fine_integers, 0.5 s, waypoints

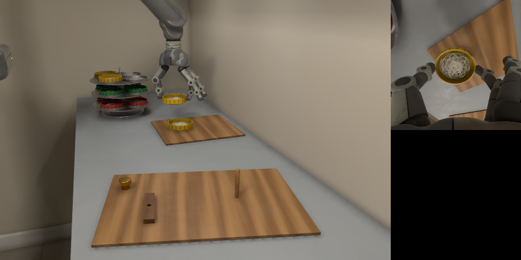R 708 94 129, 0 0 -100, 79 -62 0, 91, tips 0 -60 176, 30 109 168, 0 54 178, -30 109 169. Base. Camera 277 -1125 434, 37 87 -33, 92 -39 -1
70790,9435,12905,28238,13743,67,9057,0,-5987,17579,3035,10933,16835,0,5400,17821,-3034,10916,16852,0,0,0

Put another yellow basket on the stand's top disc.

66869,25144,22071,28457,13347,59,7603,0,-5610,17585,3034,10883,16866,0,4858,17814,-3034,10865,16884,1,0,-2
